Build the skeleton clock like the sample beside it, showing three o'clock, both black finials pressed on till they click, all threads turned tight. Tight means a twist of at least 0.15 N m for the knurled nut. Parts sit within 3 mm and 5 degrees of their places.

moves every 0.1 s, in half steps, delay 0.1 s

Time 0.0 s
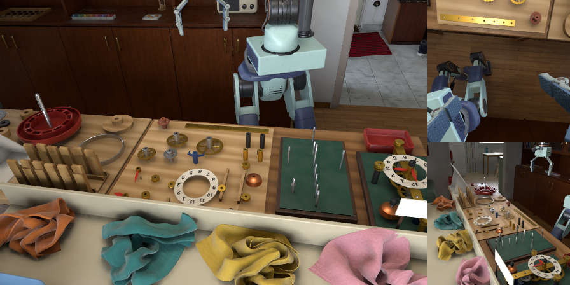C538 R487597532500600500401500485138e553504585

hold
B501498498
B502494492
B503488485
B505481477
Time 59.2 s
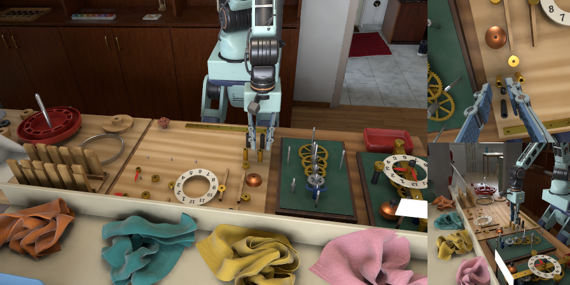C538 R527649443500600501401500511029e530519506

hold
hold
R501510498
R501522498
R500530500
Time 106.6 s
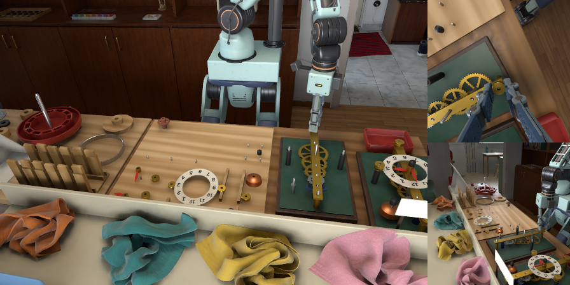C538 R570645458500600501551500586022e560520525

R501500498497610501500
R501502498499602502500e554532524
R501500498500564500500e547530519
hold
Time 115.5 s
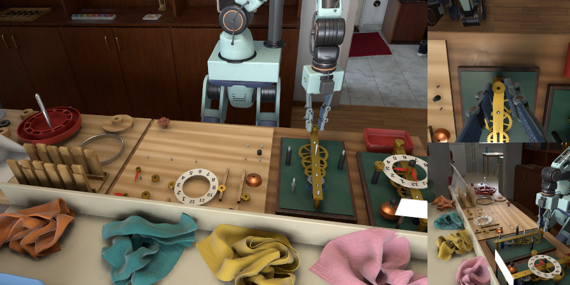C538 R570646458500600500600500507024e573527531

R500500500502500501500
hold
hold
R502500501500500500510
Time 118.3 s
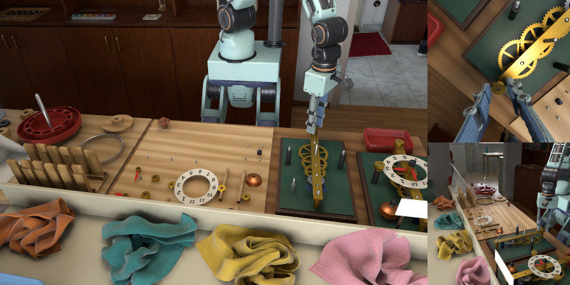C538 R570646458500600500442500419032e541516516

R502500501500384500500
R500500500500384500500e482502488
R500500500500384500500
R502500501500384500500
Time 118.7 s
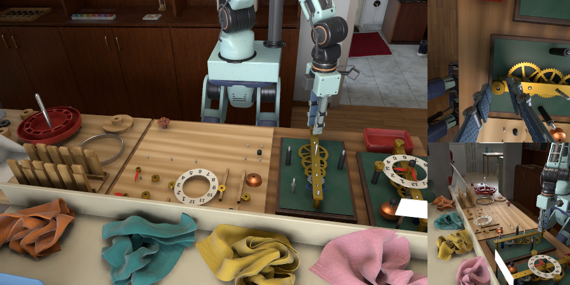C538 R570646458500600500515500401032e536516513

R500500500502384501500
R498500499502384501500
R500500500500384500500
R500500500501386498500
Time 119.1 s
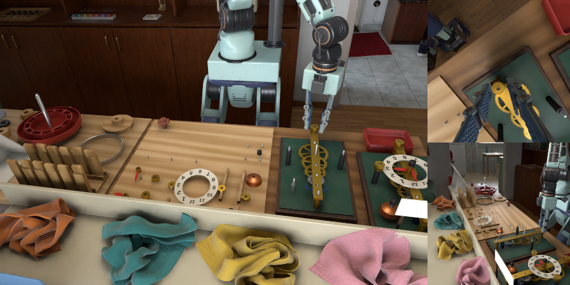C538 R570646458499600500591501459032e530517509

R500500500501384498500
R500500500500392500481e477506487
R500500500500434500500
R500500500500476500500
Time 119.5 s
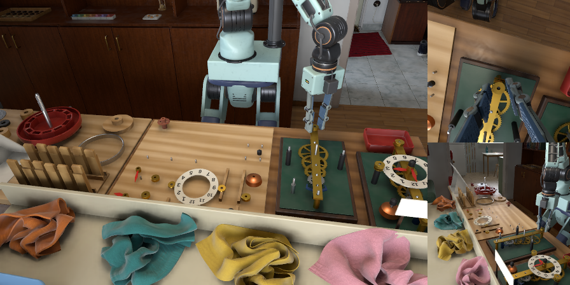C538 R570646458500600500595500532030e524518506

hold
hold
hold
hold
hold
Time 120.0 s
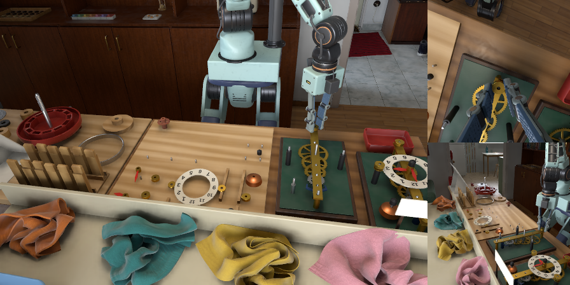C538 R570646458500600500591500542022e524518506

R500500500500550500500
R500500500500600500500
R500500500500614500500
R500500500500616500500
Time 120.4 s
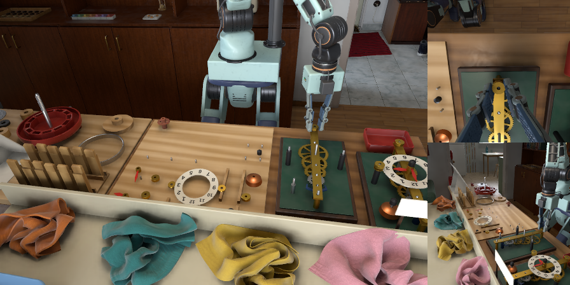C538 R570646458500600500600500495022e526518507

R500500500500616500500
R502500501500616500500
R502500501499618502500e536496519
R503500499499618502500
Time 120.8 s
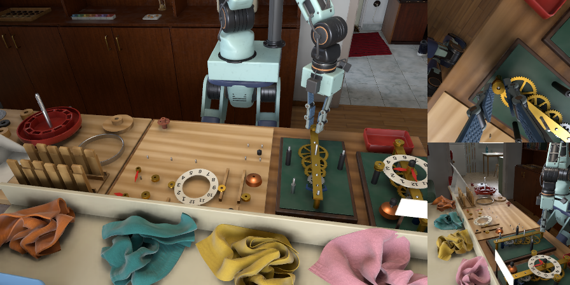C538 R570646458500600501560501420022e531517510

R503500499499616502500
R503500499500618500500
R501500498498616499500
R501500498498616499500
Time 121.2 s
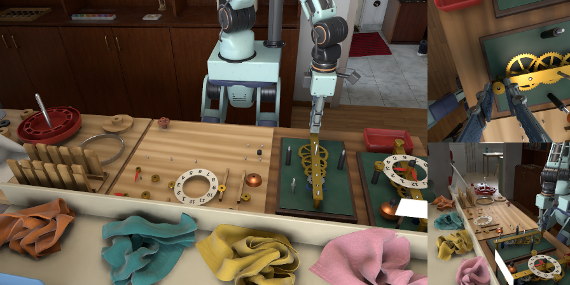C538 R570646458500600501474501403022e538516514

R501500498499616502500
R501500498499618502500e534502518
R501500498497618501500
R501500498497616501500
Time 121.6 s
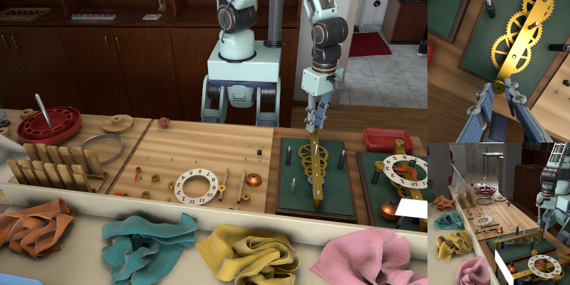C538 R570646458500600501409500459022e544516517

R501500498499616502500
R501500498500616500500
R499500497499618502500
R499500497499616502500
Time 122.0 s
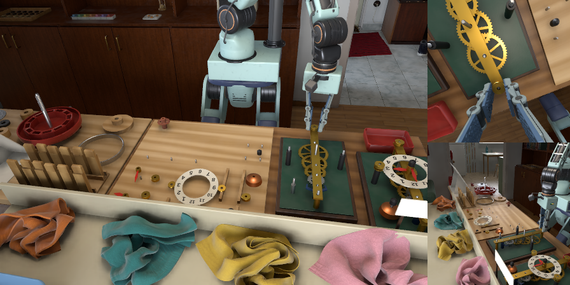C538 R570646458500600501410499544022e550517520

R499500497499618502500e536510519
R499500497499616502500
R498500499499616502500
R498500499499616502500
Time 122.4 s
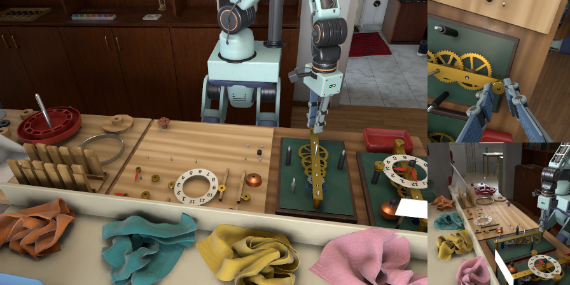C538 R570646458500600501478499598022e557519523

R498500499499616502500
R498500499499616502500e543520521
R500500500499618502500
R500500500499616502500
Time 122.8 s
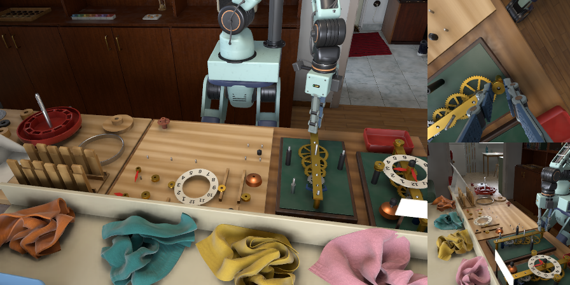C538 R570646458500600501562499578022e564522527

R500500500499616502500
R500500500499608502500e549532520
R500500500499568502500
hold
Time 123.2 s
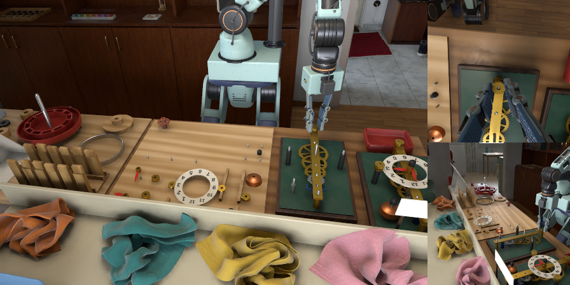C538 R570646458500600500600500508022e573528531

hold
hold
R500500500502500501510
hold
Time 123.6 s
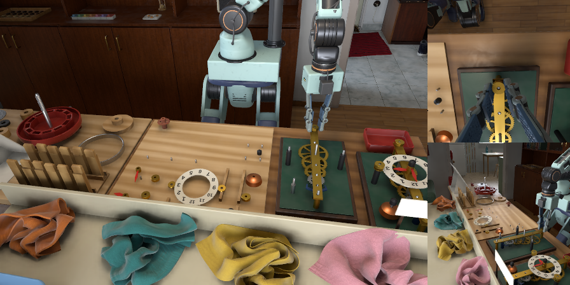C538 R570646458500600500600500504022e575529532

hold
hold
R500500500500474500500
R500500500500426500500
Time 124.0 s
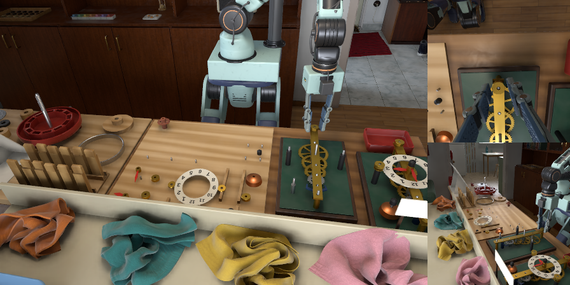C538 R570646458500600501600500506033e575529531

R500500500500394500500
R500500500500386500500
R500500500500386500500e466480487
R500500500500384500500
